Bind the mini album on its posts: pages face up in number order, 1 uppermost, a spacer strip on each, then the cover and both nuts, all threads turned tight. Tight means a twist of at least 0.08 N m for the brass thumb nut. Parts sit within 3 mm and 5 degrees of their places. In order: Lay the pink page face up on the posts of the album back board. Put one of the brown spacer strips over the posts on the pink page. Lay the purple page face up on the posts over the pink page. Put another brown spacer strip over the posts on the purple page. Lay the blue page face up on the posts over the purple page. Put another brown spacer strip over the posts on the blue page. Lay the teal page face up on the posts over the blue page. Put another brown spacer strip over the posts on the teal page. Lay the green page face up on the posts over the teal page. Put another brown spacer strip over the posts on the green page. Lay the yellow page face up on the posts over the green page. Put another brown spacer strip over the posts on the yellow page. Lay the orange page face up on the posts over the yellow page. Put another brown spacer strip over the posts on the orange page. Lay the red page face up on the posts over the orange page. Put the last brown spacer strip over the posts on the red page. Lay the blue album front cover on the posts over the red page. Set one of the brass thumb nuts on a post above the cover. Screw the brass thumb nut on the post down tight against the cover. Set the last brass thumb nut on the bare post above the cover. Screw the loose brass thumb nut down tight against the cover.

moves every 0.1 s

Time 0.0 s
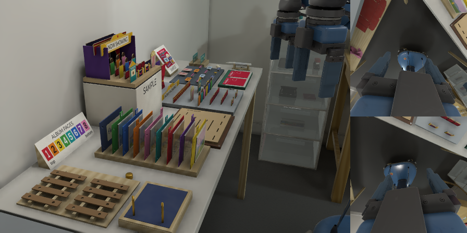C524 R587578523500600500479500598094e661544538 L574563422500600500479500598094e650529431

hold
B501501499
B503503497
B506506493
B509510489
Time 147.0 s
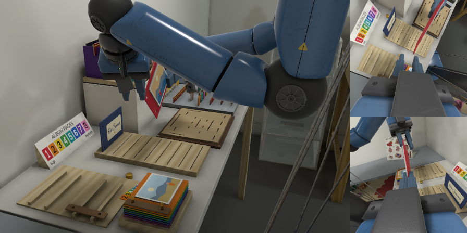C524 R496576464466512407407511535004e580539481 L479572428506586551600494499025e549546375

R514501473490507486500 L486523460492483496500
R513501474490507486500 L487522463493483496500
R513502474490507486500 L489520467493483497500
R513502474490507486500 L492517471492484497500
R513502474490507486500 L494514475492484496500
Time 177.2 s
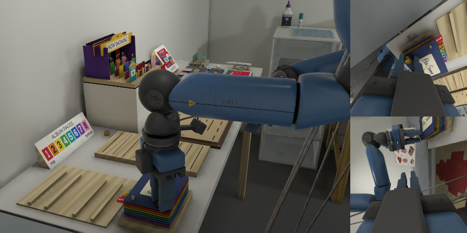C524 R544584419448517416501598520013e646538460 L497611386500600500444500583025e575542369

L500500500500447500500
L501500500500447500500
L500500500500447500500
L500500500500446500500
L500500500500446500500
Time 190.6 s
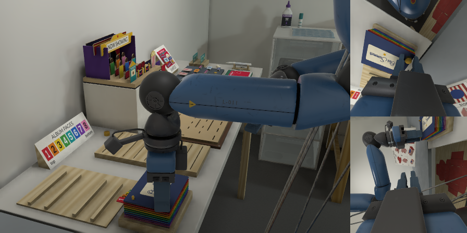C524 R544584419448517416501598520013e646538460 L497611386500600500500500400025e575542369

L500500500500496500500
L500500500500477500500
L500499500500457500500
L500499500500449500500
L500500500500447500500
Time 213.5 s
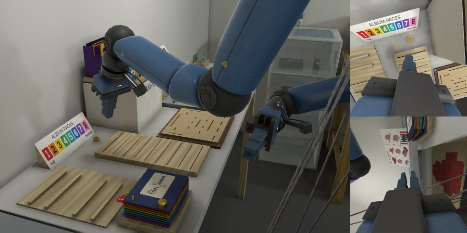C524 R544601418448517416501598520013e646556460 L454601469475594524568500573000e525556399

L493505506499498499528
L487510512498495498500
L480516519497492497500
L475520523497490496500
L478522520497492496500
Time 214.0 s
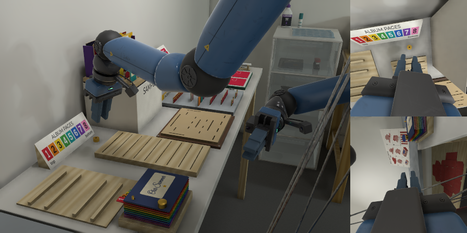C524 R544601419448517417501598520013e646556460 L446608477477596517560500580026e515548410

L485523514498494497500
L493524507
L498524502500499500500
L500522500
L501518500
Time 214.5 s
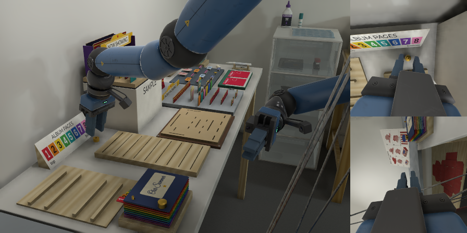C524 R544601419448517416501598520013e646556460 L441621481479597514555500584028e507538419

L500515501
L500514501
L500508500
hold
hold
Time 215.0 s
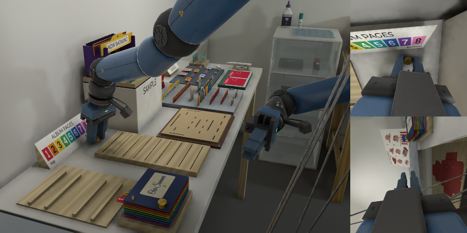C524 R544601419448517416501598520013e646556460 L441627481478597514555500583028e504534422

hold
L500500500
L500500500500500500472
L500500500
hold
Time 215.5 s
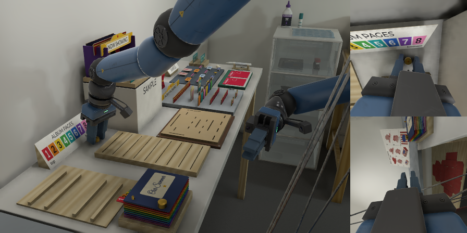C524 R544601419448517416501598520013e646556460 L441627481479597514555500583028e504534422

hold
hold
hold
L500497500
L500490500
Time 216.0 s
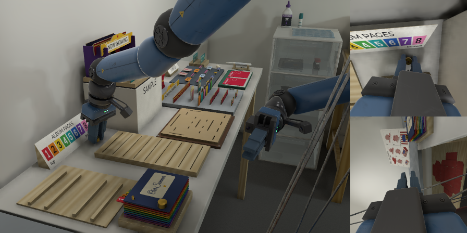C524 R544601419448517416501598520013e646556460 L441627481479597514555500583018e504535421

L500484499500499500500
L501482493500495500500
L502485487500491500500
L503492480500486500500
L503497476500483500500
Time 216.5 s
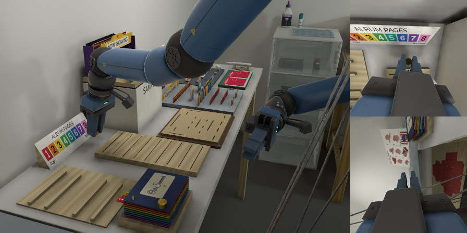C524 R544601419448517416501598520013e646556460 L442619475477597511543500590018e511544414

L503500474500482500500
L503501474500482500500
L503500475500482500500
L503500475499482500500
L503500475499482500500
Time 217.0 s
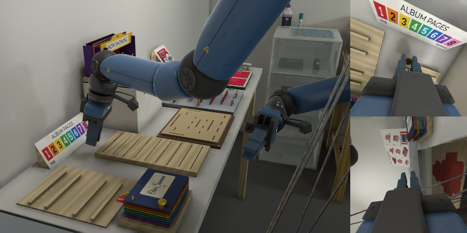C524 R544601419448517416501598520013e646556460 L444619461474597503510500600018e517551406

L504501475500482500500
L504500475500482500500
L504500475500482500500
L504500474500482500500
L504500474499482500500
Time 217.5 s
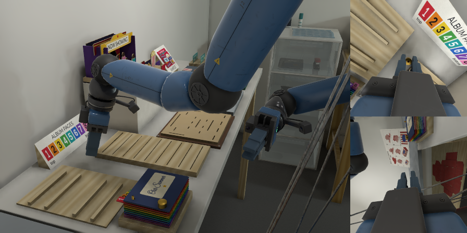C524 R544601419448517416501598520013e646556460 L446619447475597494475499597018e522555399

L504500475499482500500
L504500475500482500500
L504500475500482500500
L505500475500482500500
L505500475500482500500
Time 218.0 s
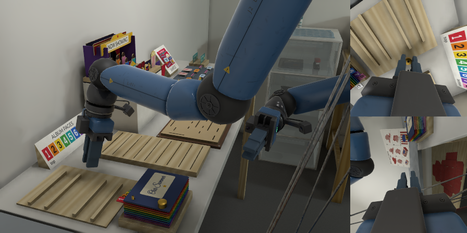C524 R544601419448517416501598520013e646556460 L449619433479597486443500582018e525557393

L504500475500482500500
L505500475499482500500
L505500475499482500500
L505501475500482500500
L504500475500482500500
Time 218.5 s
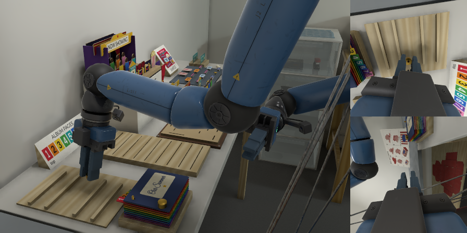C524 R544601419448517416501598520013e646556460 L452620419485597479418500557018e528559388

L505500476500482499500
L505500478500483500500
L503502482499487500500
L502504488499492500500
L501505494500496500500
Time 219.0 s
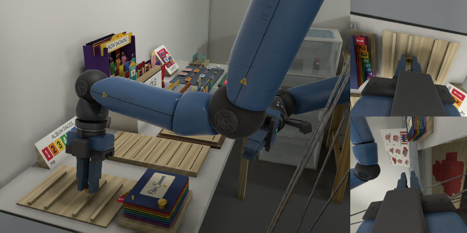C524 R544601419448517416501598520013e646556460 L454621408492597475405500533018e529560385

L501504499
L500502500
hold
hold
L500502501
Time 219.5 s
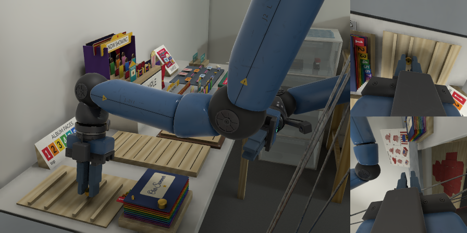C524 R544601419448517416501598520013e646556460 L454622408492597475405500532018e530560385

L499503501
L499503501
L500502500500500500510
L500501500500500500507
hold
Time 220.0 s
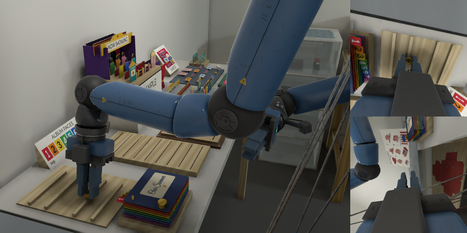C524 R544601419448517416501598520013e646556460 L454623408492597475405500532024e529560385

hold
L500500500499500500500
L500500499493500502500
L500500499487500505500
L500500500484500506500
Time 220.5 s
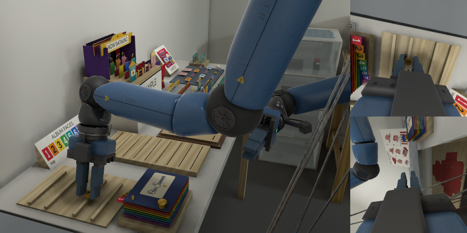C524 R544601419448517416501598520013e646556460 L454624408489593466405500532025e529560387

L501500501484500506500
L501500501484500505500
L500500500484500505500
L500501500484500506500
L500501500486500506500
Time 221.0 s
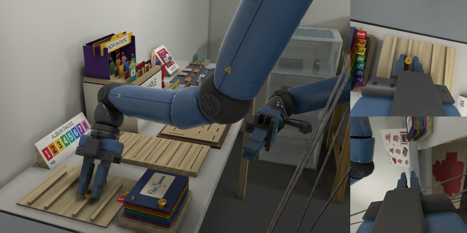C524 R544601419448517416501598520013e646556460 L454624408480576439405500532025e525557395

L500500500491500503500
hold
hold
hold
L500500499501500500485
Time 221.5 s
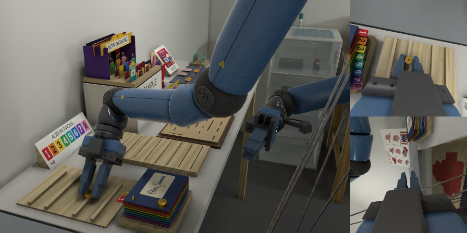C524 R544601419448517416501598520013e646556460 L454624408478570433405500532025e524556398

hold
L500499500500500500500
hold
hold
hold
L500500500
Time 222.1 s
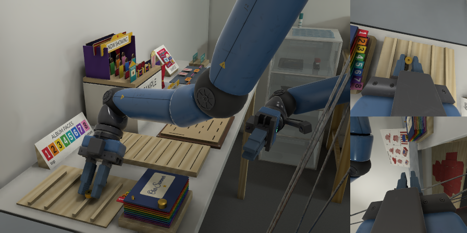C524 R544601419448517416501598520013e646556460 L454624408478571433405500532018e524556398

hold
hold
hold
L500499500501500500500
L500498501504500499500
L501498501509500497500
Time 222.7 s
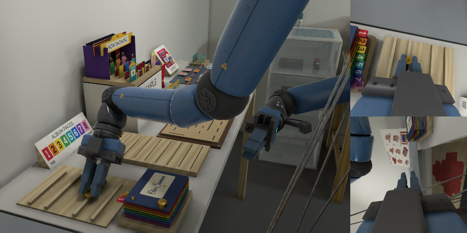C524 R544601419448517416501598520013e646556460 L454623408479574436405500532018e524556397

L501498500513500495500
L501498500516500494500
L500498500517500494500
L500499500516500494500
L500500501516500494500
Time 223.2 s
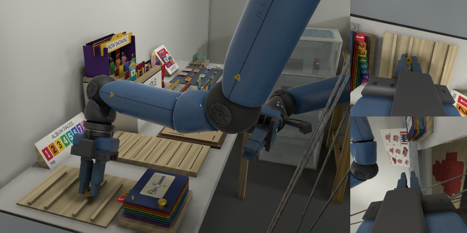C524 R544601419448517416501598520013e646556460 L454623409488592462405500532018e528559389

L500499501517500494500
L501499500517500494500
L500499500517500495500
L500499501517500495500
L501500501516500494500
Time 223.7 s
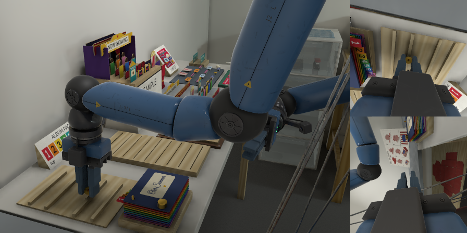C524 R544601419448517416501598520013e646556460 L454622409498600494405500532018e530560383

L500500500516500494500
L500499500517500494500
L500499501517500494500
L501500501516500494500
L501500500516500494500
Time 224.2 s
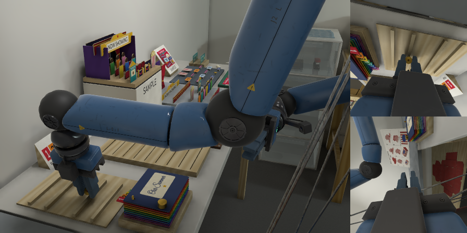C524 R544601419448517416501598520013e646556460 L454622409509596526405500532018e528560379

L500500500517500494500
L500499501517500494500
L500499501517500494500
L500500500517500494500
L500501500516500494500
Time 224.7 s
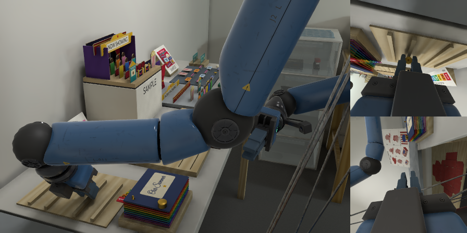C524 R544601419448517416501598520013e646556460 L455622410519581556405500532018e522559375

L500501500516500495500
L500501500513500496500
L500500500
hold
hold
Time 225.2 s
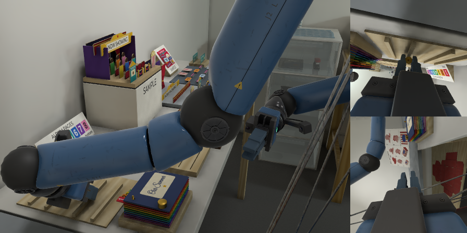C524 R544601419448517416501598520013e646556460 L454623410522571567405500532018e518557373

L501500500
L501501500500500500510
L500501500500500500506
hold
hold
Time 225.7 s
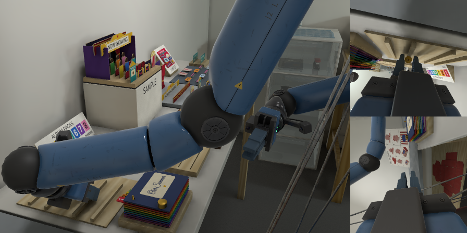C524 R544601419448517416501598520013e646556460 L455623410522571567405500532024e518557373

L500500500499500500500
L500500500493500502500
L500500500486500505500
L500500500483500506500
L500500500482500506500
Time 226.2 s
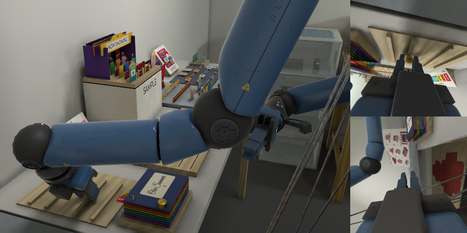C524 R544601419448517416501598520013e646556460 L454623410517585550405500532024e522559375

L500500499483500506500
L500500499483500506500
L500501499482500506500
L500500500483500506500
L500500500483500506500
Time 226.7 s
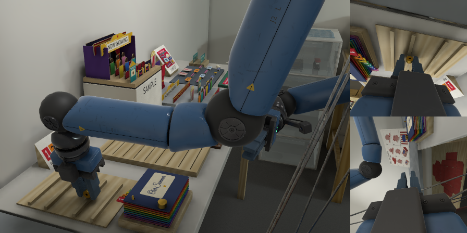C524 R544601419448517416501598520013e646556460 L454623409507598519405500532024e528560379

L500500499483500506500
L500500499483500506500
L500500500482500506500
L500500500482500506500
L500500499483500506500
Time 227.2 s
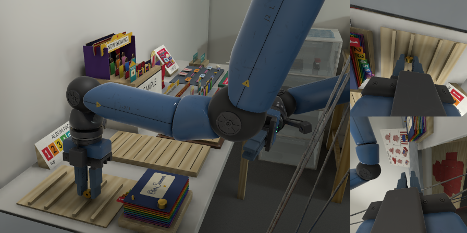C524 R544601419448517416501598520013e646556460 L454623409495599485405500531024e529560384

L500500499483500506500
L500499500483500506500
L500499500483500506500
L500500499483500506500
L500500499483500506500
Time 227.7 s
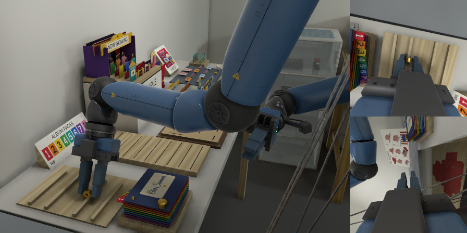C524 R544601419448517416501598520013e646556460 L454623409485587454405500531024e528559390

L500499500483500506500
L500499500482500506500
L500499499484500506500
L500499500490500504500
L500500500
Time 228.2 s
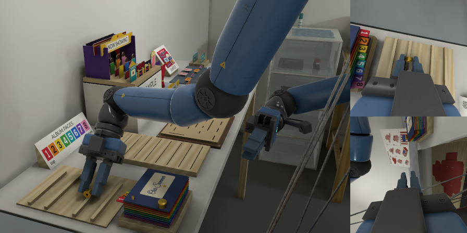C524 R544601419448517416501598520013e646556460 L454623409477570432405500531024e524556398

hold
hold
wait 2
L500500500500500500486
hold
hold
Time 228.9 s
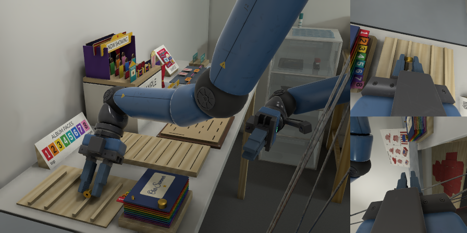C524 R544601419448517416501598520013e646556460 L454623408477570433405500531024e524556398

hold
hold
hold
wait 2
L500499500502500499500
L500497500504500498500
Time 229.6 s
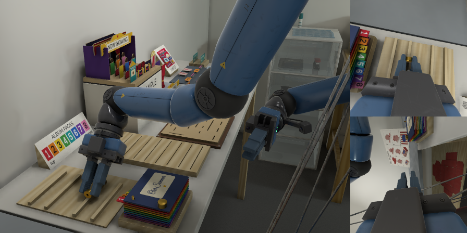C524 R544601419448517416501598520013e646556460 L454623408478571434405500531017e524556397

L500497500508500497500
L501498500513500495500
L501499500516500494500
L500499500517500494500
L500499500517500495500
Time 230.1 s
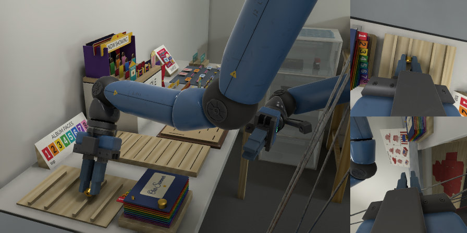C524 R544601419448517416501598520013e646556460 L454622409485587454405500532017e528559390

L500500500516500495500
L500500501516500494500
L500500501517500494500
L500500500517500494500
L500500500517500494500
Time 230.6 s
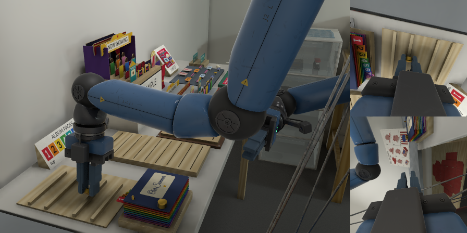C524 R544601419448517416501598520013e646556460 L454622409495599484405500532017e529560384

L501500500517500494500
L501500500516500494500
L500500501516500494500
L500500501517500494500
L500500500517500494500
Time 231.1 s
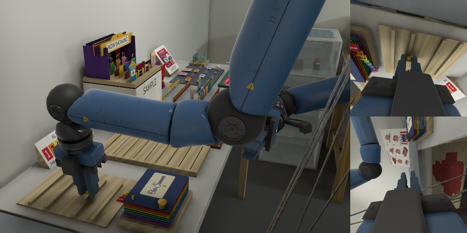C524 R544601419448517416501598520013e646556460 L454622409506598517405500532017e528560380

L500500500517500494500
L501501500517500494500
L500501500516500495500
L500500501516500495500
L500500501517500494500
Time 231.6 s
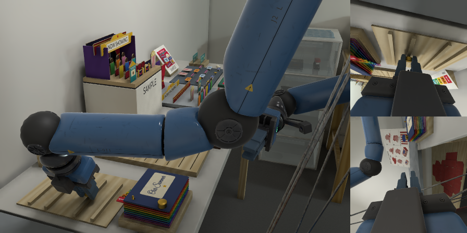C524 R544601419448517416501598520013e646556460 L454623410516587547405500532017e524559376

L500501500517500494500
L500502500516500494500
L500502500512500495500
L500500500506499498500
hold
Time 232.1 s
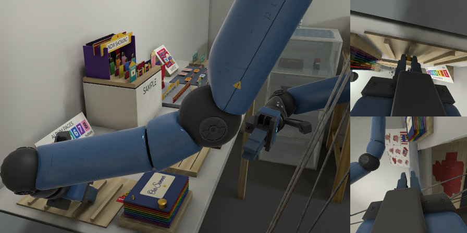C524 R544601419448517416501598520013e646556460 L454623410522571567405500531017e517557373

hold
hold
L500501500
L499501500500501500510
L499501500500501500508
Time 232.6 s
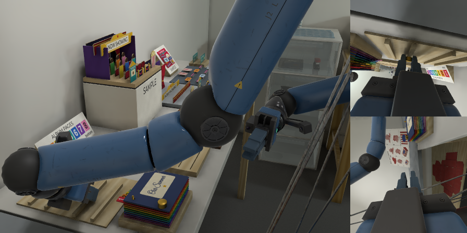C524 R544601419448517416501598520013e646556460 L454623410522571567405500532017e517557373

L500500500500500500500
hold
hold
hold
L500500500499500500500
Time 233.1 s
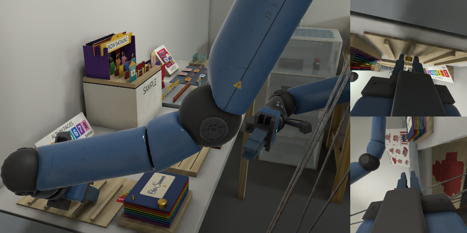C524 R544601419448517416501598520013e646556460 L454624410522571567405500532025e517557373

L501501499493500502500
L501501499487500505500
L500500500484500506500
L500500500484500506500
L500500500484500505500
